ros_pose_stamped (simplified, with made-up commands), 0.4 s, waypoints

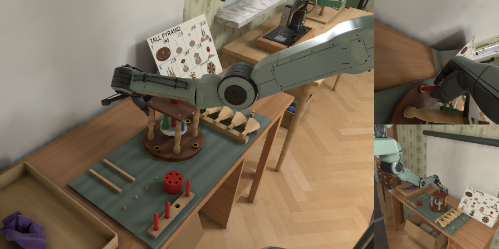R 726 97 100, -26 -34 -90, 72 -70 5, 6, tips 20 39 148, 21 74 150, 8 54 76, -14 51 68. Base. Camera 30 777 821, 48 -62 -62, -75 -66 8
pose: {position: {x: 0.7255, y: 0.0968, z: 0.1000}, orientation: {x: 0.901, y: 0.375, z: -0.191, w: 0.107}}
gripper: {position: 0.0057}
thumb: {thumb_x: 0.0196, thumb_y: 0.0392, thumb_z: 0.1485}
index: {index_x: 0.0210, index_y: 0.0739, index_z: 0.1502}
middle: {middle_x: 0.0081, middle_y: 0.0542, middle_z: 0.0764}
ring: {ring_x: -0.0136, ring_y: 0.0513, ring_z: 0.0682}
base: {forward: 0.0000, left: 0.0000, turn_left: 0.000}

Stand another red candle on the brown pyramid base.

pose: {position: {x: 0.7262, y: 0.0980, z: 0.1038}, orientation: {x: 0.901, y: 0.376, z: -0.191, w: 0.107}}
gripper: {position: 0.0123}
thumb: {thumb_x: 0.0198, thumb_y: 0.0340, thumb_z: 0.1485}
index: {index_x: 0.0208, index_y: 0.0786, index_z: 0.1502}
middle: {middle_x: 0.0082, middle_y: 0.0525, middle_z: 0.0879}
ring: {ring_x: -0.0135, ring_y: 0.0489, ring_z: 0.0782}
base: {forward: 0.0001, left: 0.0000, turn_left: 0.000}
